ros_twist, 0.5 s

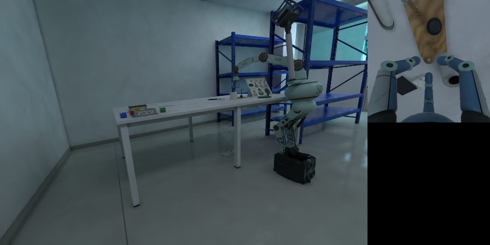R 559 342 906, -1 0 -100, -75 67 1, 39, tips 0 -29 145, 24 14 145, -22 13 145. Base. Camera -1103 1966 947, 88 -41 -22, -44 -90 -7

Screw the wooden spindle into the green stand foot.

twist: {linear: {x: 0.000, y: 0.003, z: -0.133}, angular: {x: 0.00, y: 0.00, z: 0.00}}
gripper: {position: 0.045}
thumb: {thumb_x: 0.000, thumb_y: -0.018, thumb_z: 0.006}
index: {index_x: 0.023, index_y: 0.012, index_z: 0.008}
middle: {middle_x: -0.028, middle_y: 0.014, middle_z: 0.010}
cmd_vel: {linear: {x: 0.000, y: 0.000}, angular: {z: 0.000}}
